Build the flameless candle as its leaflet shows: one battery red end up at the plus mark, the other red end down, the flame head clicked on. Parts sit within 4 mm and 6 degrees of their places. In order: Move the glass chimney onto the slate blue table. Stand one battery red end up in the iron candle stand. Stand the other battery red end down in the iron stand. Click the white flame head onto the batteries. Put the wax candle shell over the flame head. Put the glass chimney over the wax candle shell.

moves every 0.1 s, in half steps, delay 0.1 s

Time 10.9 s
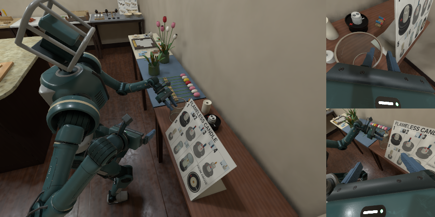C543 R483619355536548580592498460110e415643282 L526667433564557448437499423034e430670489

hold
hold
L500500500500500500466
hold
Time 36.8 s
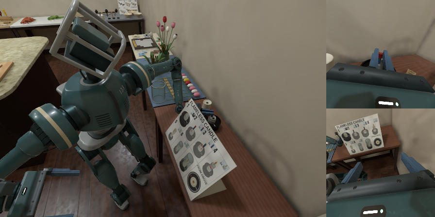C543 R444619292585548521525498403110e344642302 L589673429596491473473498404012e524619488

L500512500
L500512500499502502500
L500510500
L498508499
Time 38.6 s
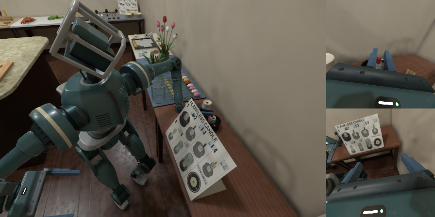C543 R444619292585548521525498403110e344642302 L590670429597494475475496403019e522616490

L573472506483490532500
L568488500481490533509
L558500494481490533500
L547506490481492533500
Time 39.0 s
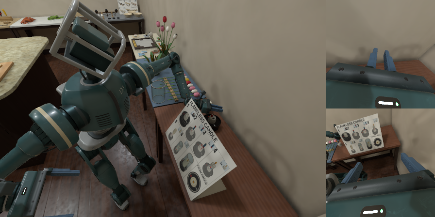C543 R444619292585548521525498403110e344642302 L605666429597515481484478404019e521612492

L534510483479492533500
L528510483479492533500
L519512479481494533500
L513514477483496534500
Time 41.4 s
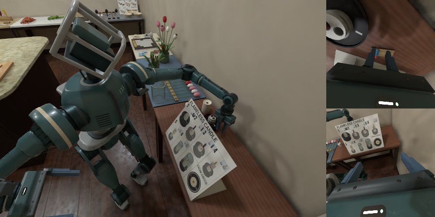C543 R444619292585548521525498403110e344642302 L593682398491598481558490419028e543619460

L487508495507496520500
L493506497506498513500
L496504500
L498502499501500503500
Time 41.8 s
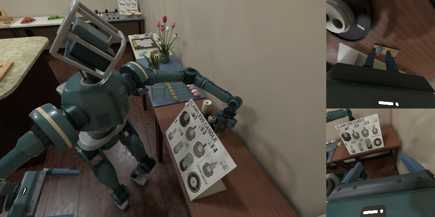C543 R444620292585548521525498403110e344642302 L591684397480597485560499420028e545620455

hold
hold
L497520497498500499500
L494538493496502499500
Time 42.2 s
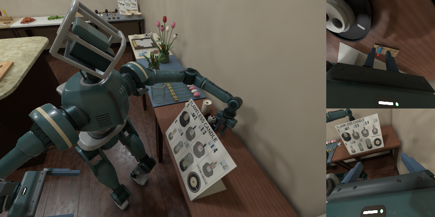C543 R444619292585548521525498403110e344642302 L590685397480597484560499420028e545620454

L490548492e499512497
L490546492496502500500
L492538493
L493528495
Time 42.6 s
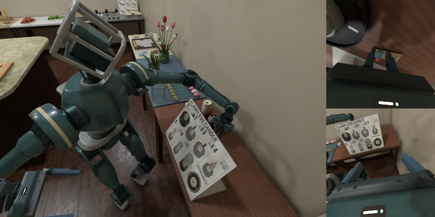C543 R444619292585548521525498403110e344642302 L589695395480596482559497419028e545624454

L497518497
L498510499
hold
L500502500
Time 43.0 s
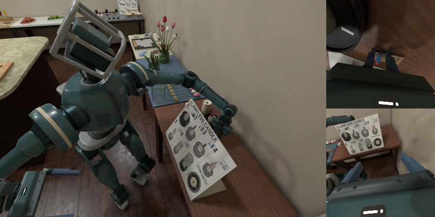C543 R444619292585548521525498403110e344642302 L588697395480596482559497419028e545625453

hold
L500500500500500500471
hold
hold
hold
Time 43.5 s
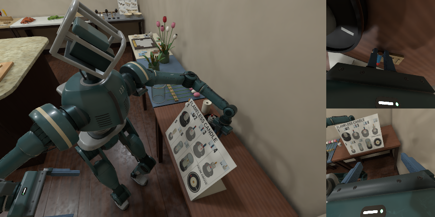C543 R444619292585548521525498403110e344642302 L588697395480596482559497419013e545625453

hold
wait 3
L500482500500502496500
L503464499497502490500
L506448500491502479500
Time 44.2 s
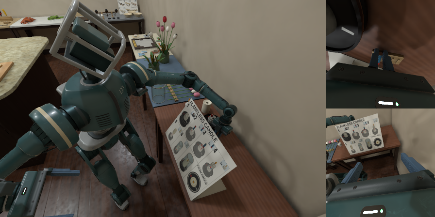C543 R444619292585548521525498403110e344642302 L588694395483597481558495419012e544623456

L509442504487504472500
L511440511485506466500
L512442513486506465500
L513440518486504465500
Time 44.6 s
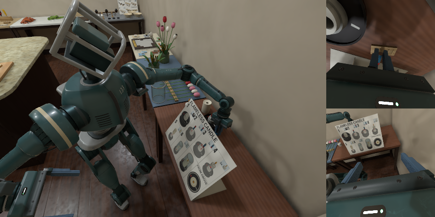C543 R444620292585548521525498403110e344642302 L590683396502596473553476418012e539618469

L512440520486504465500
L512442524488504463500
L511444528490504464500
L511446532490504464500
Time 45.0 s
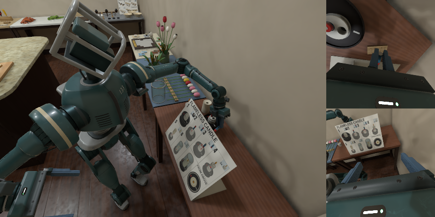C543 R444619292585548521525498403110e344642302 L593670401526590464542456420012e531613481

L511450534493504463500
L510454536497504463500
L507458537500504461500
L505466538502506462500
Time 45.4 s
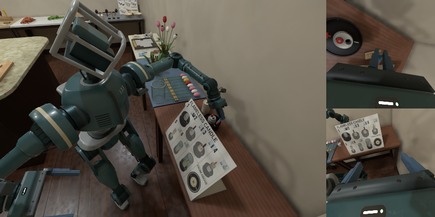C543 R444619292585548521525498403110e344642302 L595658409551576460523443421012e521609491

L503474537505506464500
L502482535509506465500
L500486532512508464500
L497494529515510465500
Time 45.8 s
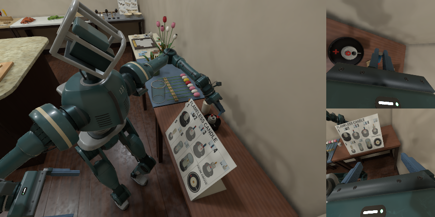C543 R444619292585548521525498403110e344642302 L595654416566564461506443418012e513606497

L494500526517510466500e475500516
L495504519518510469500
L494506517518512469500
L492512514520512469500
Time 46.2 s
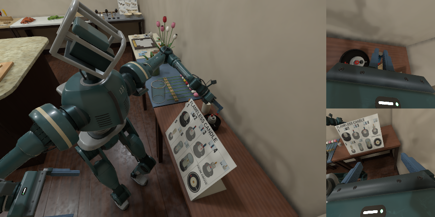C543 R444619292585548521525498403110e344642302 L594654421577551463488455412012e508606500

L492516510522514470500
L492518505522514470500
L492520505524514471500
L491522501523516473500
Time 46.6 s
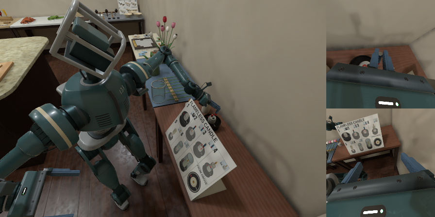C543 R444620292585548521525498403110e344642302 L592658423584540462471473408012e507607501

L492524499523516473500
L493524497522514476500
L494522498518512481500
L496520499511510487500
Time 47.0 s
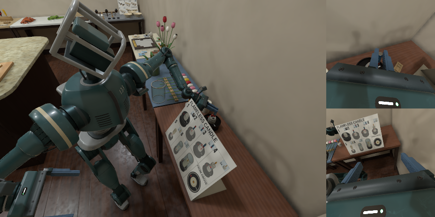C543 R444619292585548521525498403110e344642302 L591663423586530459459495409012e509608500

L498518499507506492500
hold
L500504500
hold
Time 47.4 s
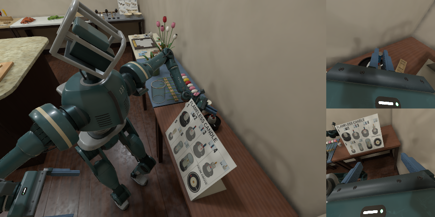C543 R444619292585548521525498403110e344642302 L590666423586528458456501410012e510608499

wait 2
L502500501496500499500
L501502503494500498500
L499506502
L500508500499500497500
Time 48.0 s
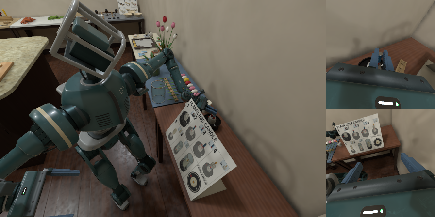C543 R444619292585548521525498403110e344642302 L590667423586526457456499410012e511609499

L500510500
L500512500
L500512500
L500512500
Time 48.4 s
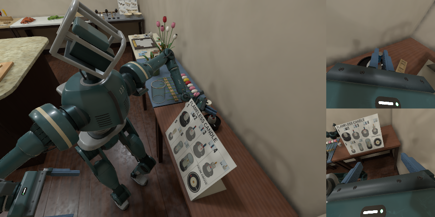C543 R444619292585548521525498403110e344642302 L590669423587526457456499410012e512609498

L500512500
L500512500
L500512500
L500510500
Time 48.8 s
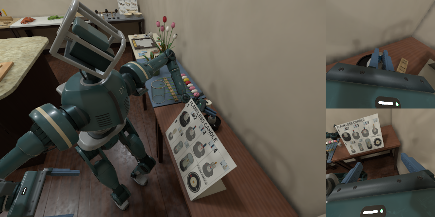C543 R444619292585548521525498403110e344642302 L590672423587525457456499410012e514610497

L500510500
L500512500
hold
hold
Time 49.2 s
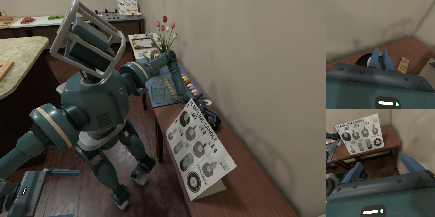C543 R444619292585548521525498403110e344642302 L590674423587526457456499410012e515610496

L500500500
hold
L500500500500500500510
L500500500500500500507
hold
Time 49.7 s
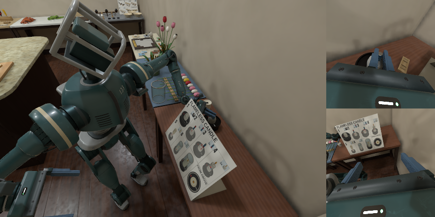C543 R444619292585548521525498403110e344642302 L590674423587526457456499410020e515610496

hold
hold
hold
hold
L490484505
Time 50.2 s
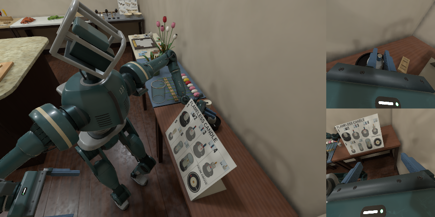C543 R444619292585548521525498403110e344642302 L590674423587526457456499410019e515610496

L477466515498498499500
L464452538493486502500e439484537
L459456557488476504540e428484537
L456496560488470508540e453490523
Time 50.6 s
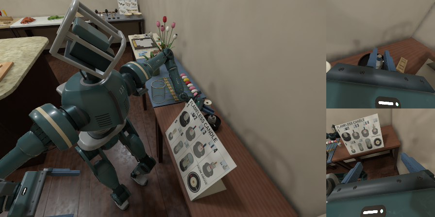C543 R444619292585548521525498403110e344642302 L585667428589525462462496408019e504607502

L451542556492470514540
L439568552497470520540
L429568550500470522535e513492494
L422558554503470520500e516488491
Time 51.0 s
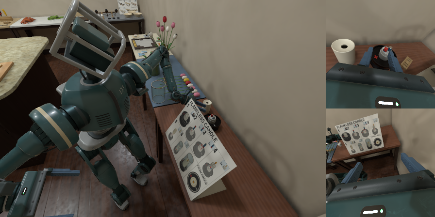C543 R444620292585548521525498403110e344642302 L574675440592534480483488402053e503606503

L421546555505468519500e518484492
L423534561505466519500e511486494
L427524562504466517500e508486495
L433516564505464515500e497490501
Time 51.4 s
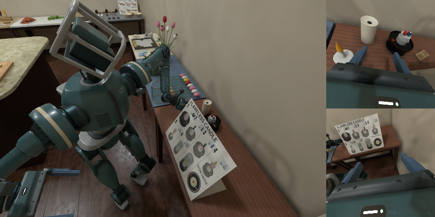C543 R444619292585548521525498403110e344642302 L556685454587548505511491401074e505602502

L442512561506464513500e503492499
L458510554505468510500e503494499
L474510546505474510500e506494496
L492510533503480508500e506500496
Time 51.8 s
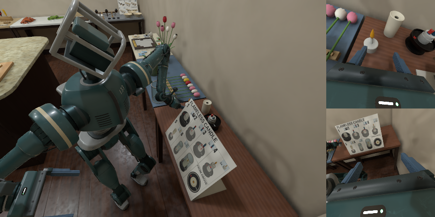C543 R444619292585548521525498403110e344642302 L546688466579555526534496406074e505601501

L503510520502486505500e505504498
L505506508499492502500
hold
hold
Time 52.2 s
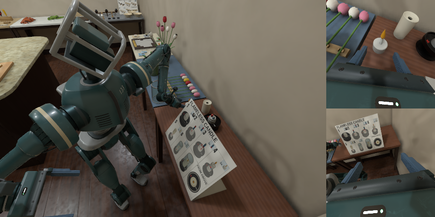C543 R444619292585548521525498403110e344642302 L547689468576557532540497408074e506601501

hold
L516514508
L532528517502502501500
L542536520
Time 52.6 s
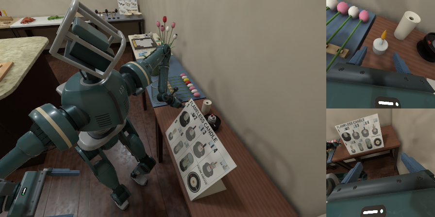C543 R444619292585548521525498403110e344642302 L550692470576557531540498408074e507602501

L540534519501500503500
L533528515
L525520512
L516512508
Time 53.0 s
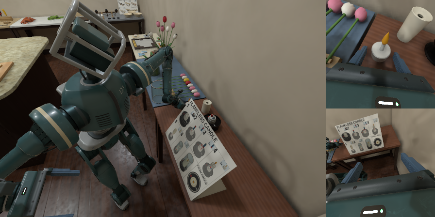C543 R444619292585548521525498403110e344642302 L558698473575558532540499408074e510605499

L509506505
L504504501
hold
L500500500
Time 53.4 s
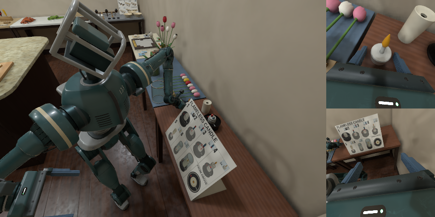C543 R444619292585548521525498403110e344642302 L559699474575558532540498408074e511605499

L499498502500500500465
hold
L500500500
hold
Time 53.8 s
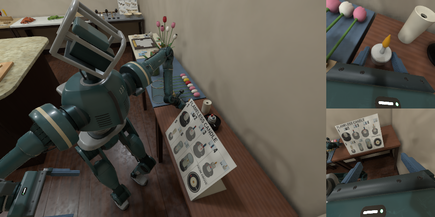C543 R444619292585548521525498403110e344642302 L558699474575558532540498408053e510605499

hold
hold
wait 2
L501478498499504502500
L502454494497508503500
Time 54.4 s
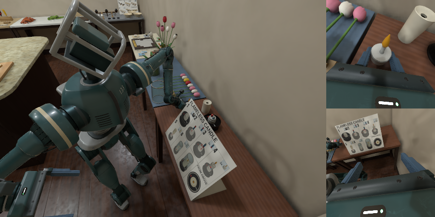C543 R444620292585548521525498403110e344642302 L559697474575558531539499408050e509604500

L512432481493516508500e428450526
L524422464489524511500e420442523
L537422448490532509500e435450514
L542428435490536505500e457462505
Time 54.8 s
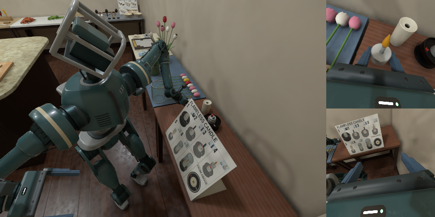C543 R444620292585548521525498403110e344642302 L562683469575563518527496404050e495593504

L546438425493536497500e482480502
L550444421496536494500e503496497
L553454418499536491500e522506493
L556462416502536488500e535510492
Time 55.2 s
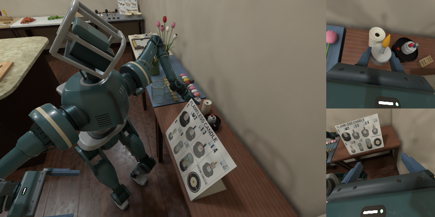C543 R444620292585548521525498403110e344642302 L571670453578562495500492400050e494591504

L555472418504536489500e543520489
L555480423505536493500e543522489
L553490428504536495500
L552502432503536497500
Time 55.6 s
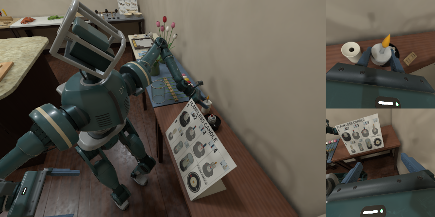C543 R444619292585548521525498403110e344642302 L583665436578557476474495404050e503595501

L540516445504534500500
L528524461504528501500
L514528480502518501500
L505528491500508500500
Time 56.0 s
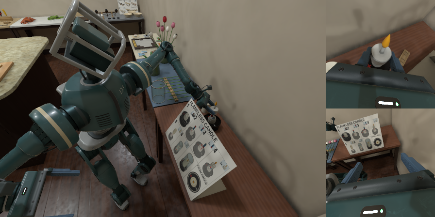C543 R444619292585548521525498403110e344642302 L590668425572558461453498412050e511599498

L501518498
hold
L499500502500500500500
hold
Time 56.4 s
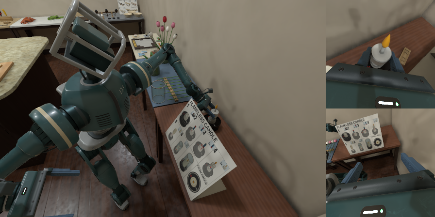C543 R444619292585548521525498403110e344642302 L590671425571558459451498413050e512600498

hold
hold
hold
L500500500501500498500
L498500499500500496500
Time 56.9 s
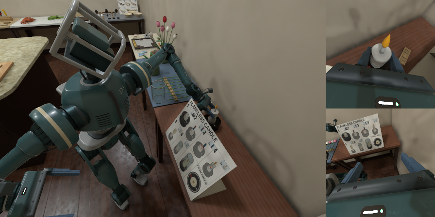C543 R444619292585548521525498403110e344642302 L590671425571557459451498413050e511600498

L498502499498500495500
L500508500
L500512500
L500512500
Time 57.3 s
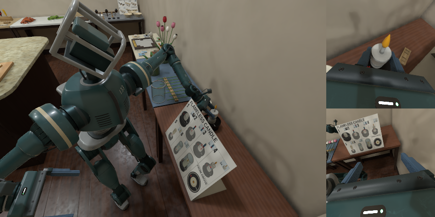C543 R444619292585548521525498403110e344642302 L590673425572555459451499413050e512602498

L500512500
L500512500
L498512499
L500512500
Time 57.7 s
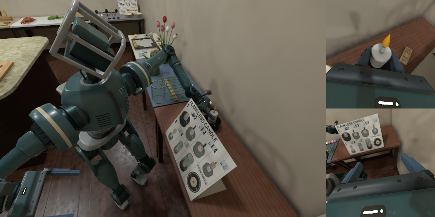C543 R444619292585548521525498403110e344642302 L590675425572555459451499413050e513603498

L500512500
L500510500
L500510500
L500512500
